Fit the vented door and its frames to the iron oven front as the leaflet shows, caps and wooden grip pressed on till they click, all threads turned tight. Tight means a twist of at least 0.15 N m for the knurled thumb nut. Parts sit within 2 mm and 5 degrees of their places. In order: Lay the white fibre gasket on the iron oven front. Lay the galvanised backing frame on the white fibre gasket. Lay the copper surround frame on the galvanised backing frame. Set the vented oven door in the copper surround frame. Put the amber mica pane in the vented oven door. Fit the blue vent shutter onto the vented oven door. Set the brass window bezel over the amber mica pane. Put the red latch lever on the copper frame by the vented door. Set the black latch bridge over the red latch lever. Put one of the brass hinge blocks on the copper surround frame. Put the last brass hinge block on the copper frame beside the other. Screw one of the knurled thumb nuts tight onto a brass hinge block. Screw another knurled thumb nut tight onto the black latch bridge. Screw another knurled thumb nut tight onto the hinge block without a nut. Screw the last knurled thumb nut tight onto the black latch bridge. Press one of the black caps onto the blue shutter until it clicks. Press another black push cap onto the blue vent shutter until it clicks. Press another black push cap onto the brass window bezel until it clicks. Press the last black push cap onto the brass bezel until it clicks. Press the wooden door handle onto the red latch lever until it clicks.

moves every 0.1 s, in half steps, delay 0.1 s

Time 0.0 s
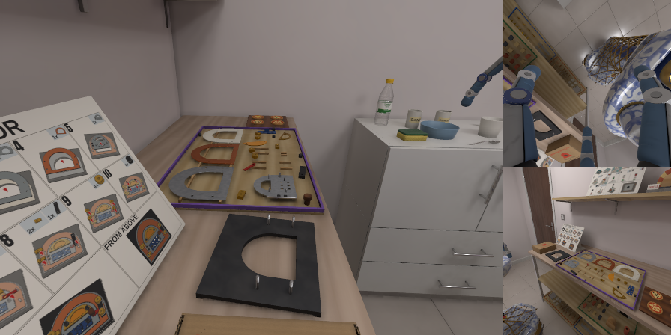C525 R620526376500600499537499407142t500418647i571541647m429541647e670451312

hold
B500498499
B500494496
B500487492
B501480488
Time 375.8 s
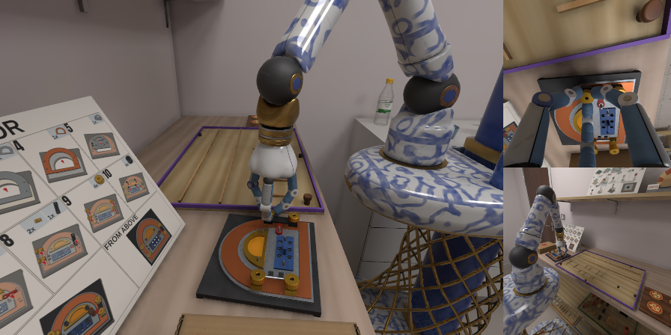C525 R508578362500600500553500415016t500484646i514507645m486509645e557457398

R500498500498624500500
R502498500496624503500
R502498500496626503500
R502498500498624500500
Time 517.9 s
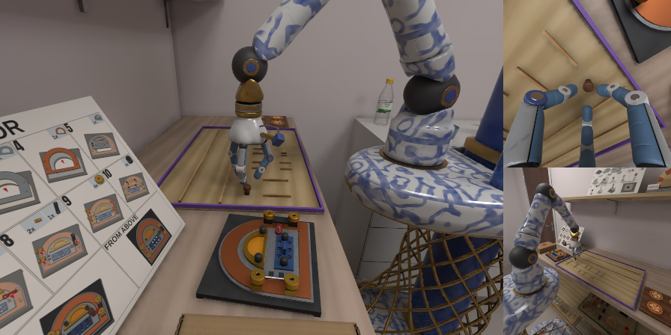C525 R495574395500600500403500474034t500475646i521513646m478513646e557456402

hold
hold
R502500498498506500500t500502500i499499500m502499500
R501504494498510498500i498499499m502498499
R501516494498508498500t500505499i494496498m507496498
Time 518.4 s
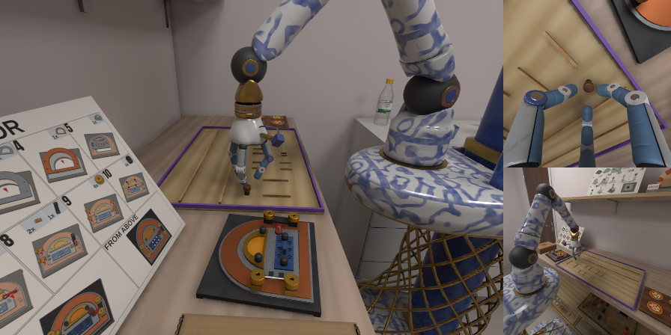C525 R496575395500600500403500477033t500476646i521512646m478513646e557457402

R501530496t500499500i501500500m500500501
R500530498t500503499i497498499m503498499
R500522500t500499501i501501502m499501501
R500512500t500502500i499499500m502499499
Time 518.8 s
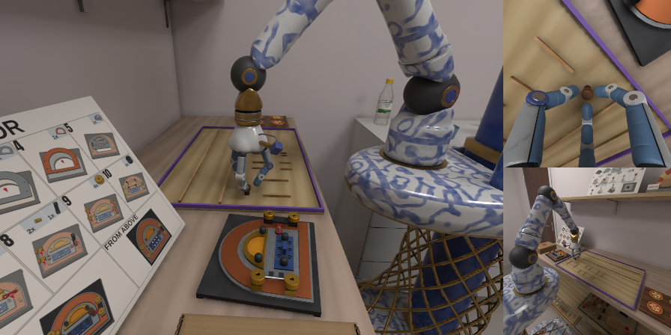C525 R496580394501600499402501479027t500478646i519511645m482511646e554459401

Rt500505499i495497498m506497498
Rt500500501i501500501m499500501
Rt500501500i500500501m499500501
Rt500503501i499500502m501499502
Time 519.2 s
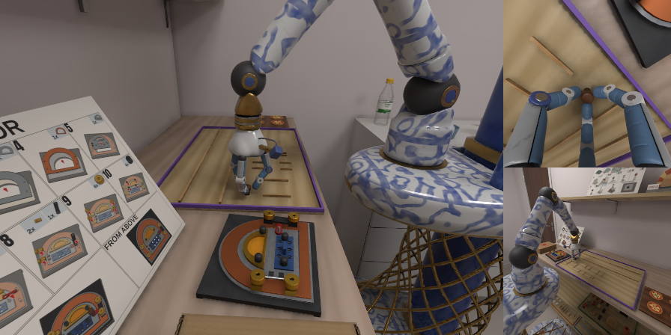C525 R496581394501600499402501479023t500480646i517510645m484509645e553459401

Ri497498501
Rt500504500i496498500m504498500
Rt500505500i495497500m505497500
Rt500505500i495497500m505497500
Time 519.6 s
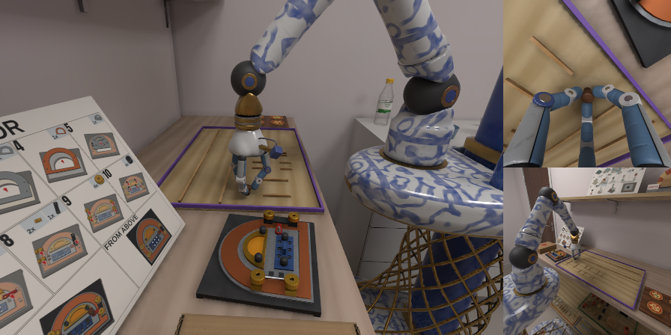C525 R496581394501600499402500479018t500484647i515509647m485508647e553459401

Rt500502499i497498498m503499498
Rt500504497i493496496m507496496
Rt500508495i489494493m511494493
hold
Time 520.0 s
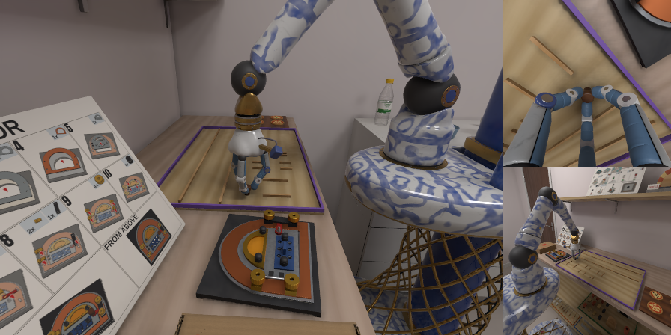C525 R496581394501600499402500479015t500485646i514508647m486508647e553459401

hold
hold
R500498500
R500490500
R500480500
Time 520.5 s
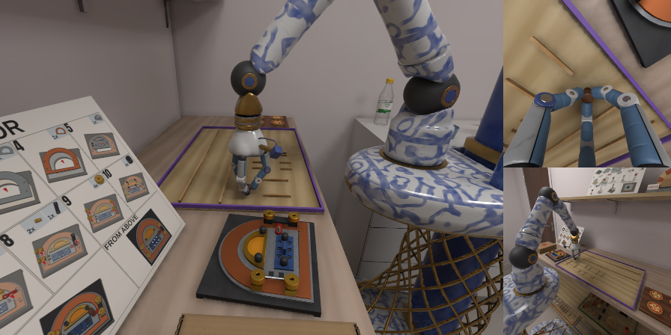C525 R496580394501600499402500479014t500485646i514508646m487507646e554459401

R500474500
R502476502
hold
R500496500
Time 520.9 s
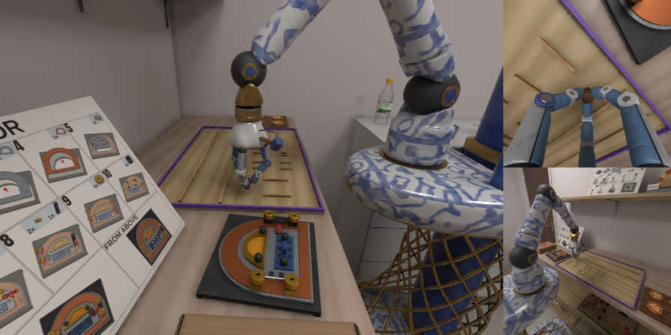C525 R496576394501600499402500479014t500485646i514508646m487507646e556457402

hold
hold
R502482498
R505464489
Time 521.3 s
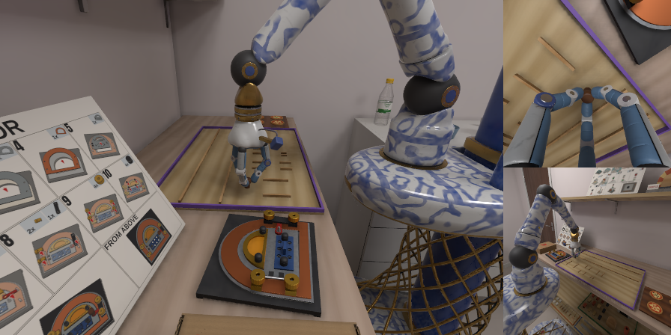C525 R496575394501600499402501479014t500485646i514508646m487507646e557457402

R515462464
R527472436500496500500
R538486410500494500500e531490461
R544494395500494500500e528494456
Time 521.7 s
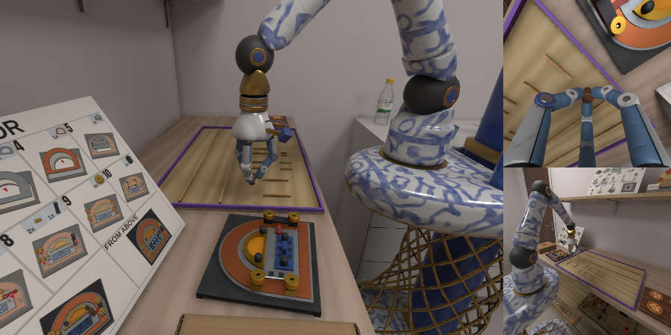C525 R501569382500600499403500477014t500485646i514508646m487507646e563454398

R545500389500494500500
R543500393500494500500
R539504406500494500500
R532508425500494500500
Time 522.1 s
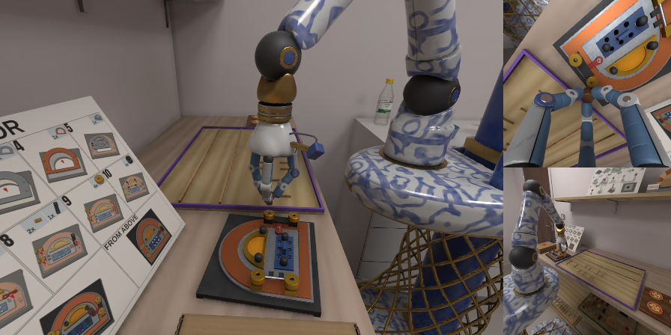C525 R510569360500600500404500473014t500485646i514508646m487507646e567454389

R519516451
R510520472
R503516492
hold
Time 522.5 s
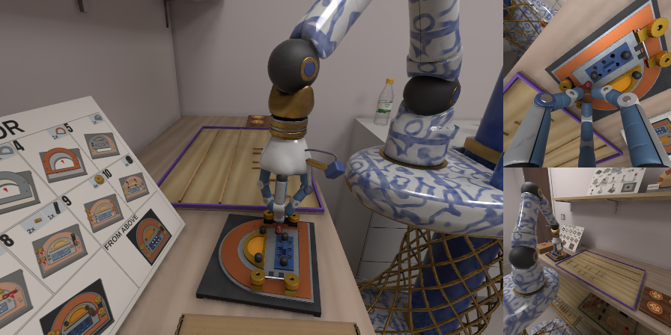C525 R513573353500600500404500472014t500485646i514508646m487507646e566455385

hold
R500498500
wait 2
R500500500
R500502500500498500500
hold
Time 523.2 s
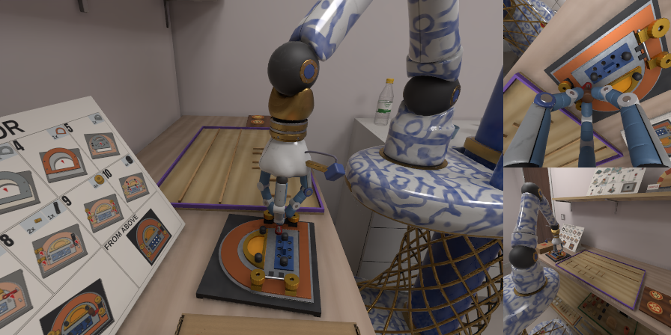C525 R513573353500600500404500471014t500485646i514508646m487507646e566456385

R498502498500498502500
R498504498
hold
R500504500
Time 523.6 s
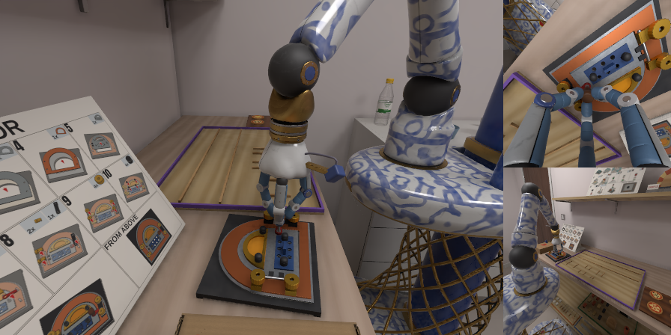C525 R512574353500600500405500470014t500485646i514508646m487507646e566456385

hold
R500502500
R500502500
hold
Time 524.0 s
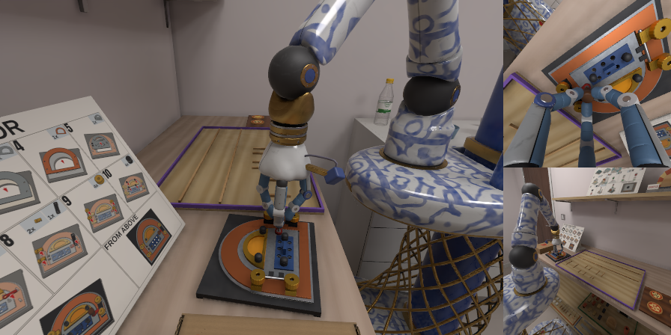C525 R512574353500600500405500470014t500485646i514508646m487507646e566456385

R500502502
R500504502
R500504500
hold
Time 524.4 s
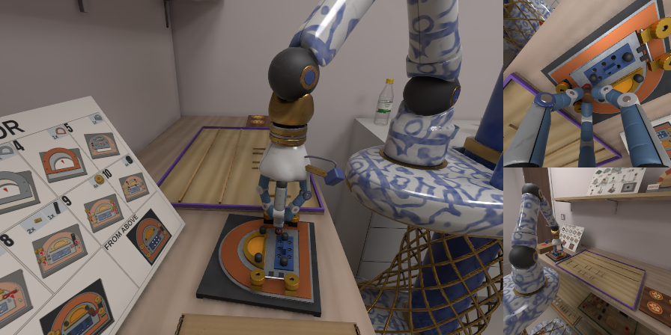C525 R512575353500600500405500470014t500485646i514508646m487507646e565456385

R500502500
R500504500
R500504500
R500504500
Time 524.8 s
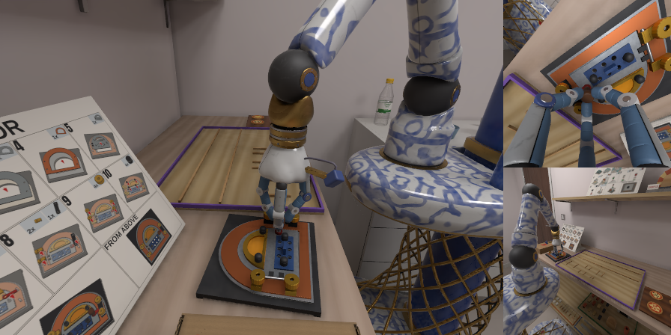C525 R512576353500600500405500470014t500485646i514508646m487507646e565457384

hold
Ri490493494
hold
hold
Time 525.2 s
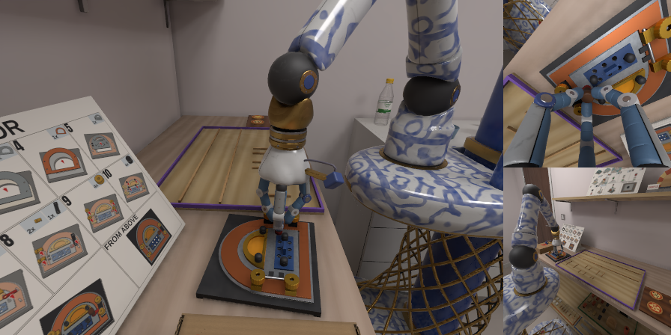C525 R512576353500600500405500470014t500485646i514508646m487507646e565457384

R502500500
R504500499
R504500497
R504500497
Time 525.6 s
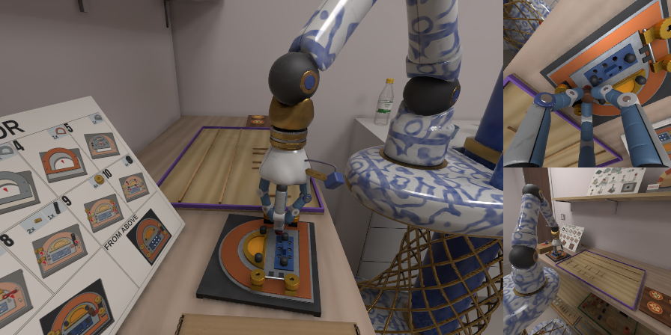C525 R513576353499600500405500470014t500485646i514508646m487507646e565457384

hold
hold
R500500500
hold
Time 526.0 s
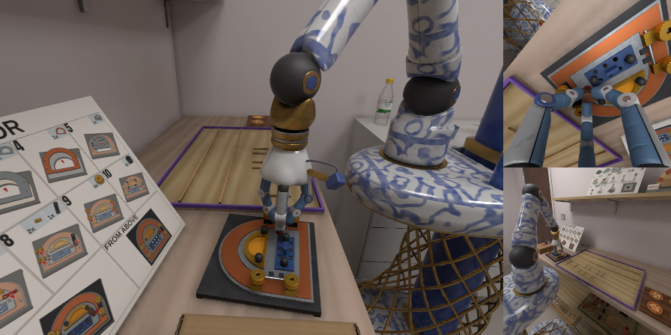C525 R513576353499600500405500470014t500485646i514508646m487507646e565457384

Rt500506497i492495496m508497496
Rt500502499i497498499m503499499
Rt500499500i501500500m499500500
Rt500499500i501501500m499500500
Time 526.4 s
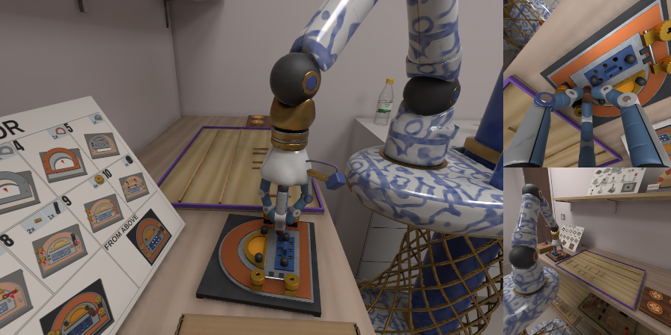C525 R513576353499600500405500470016t500484646i515508647m486508646e565457384

Rt500498500i501501500m498501500
Rt500498500i501501500
hold
hold
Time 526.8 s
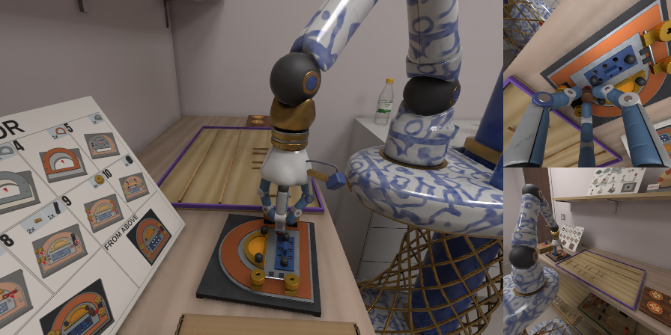C525 R513576353500600500405500470020t500482646i516509647m484508646e565457384

Rt500499500m499501500
Ri501500500
Rt500499500
R500496500
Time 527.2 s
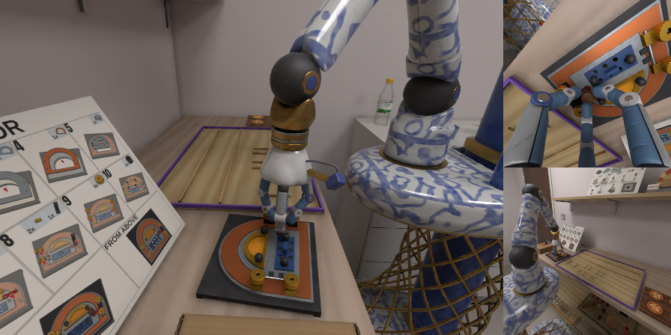C525 R513576353500600500405500470022t500481646i517509647m483509646e565457384

R498492500
R498488500
R498486500
R500486500
